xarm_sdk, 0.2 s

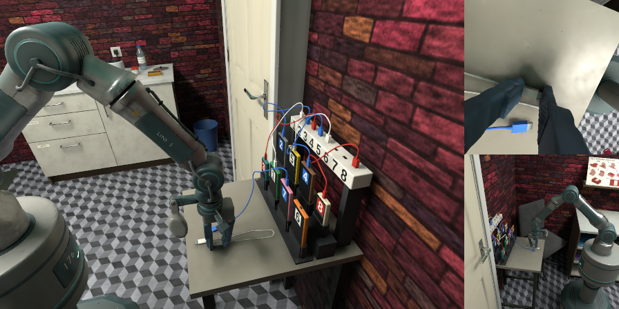R 580 -85 752, -6 0 -100, -100 1 6, 26. Base. Camera 559 -602 1360, 15 84 -52, 97 -22 -6
arm.set_servo_cartesian([580.3, -85.2, 752.0, 176.8, 0.0, -90.5])
arm.set_gripper_position(249)
base.move(0.0, 0.0, 0.0)

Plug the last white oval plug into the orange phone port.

arm.set_servo_cartesian([579.3, -84.5, 750.6, 176.8, 0.0, -91.0])
arm.set_gripper_position(223)
base.move(0.0, 0.1, 0.0)
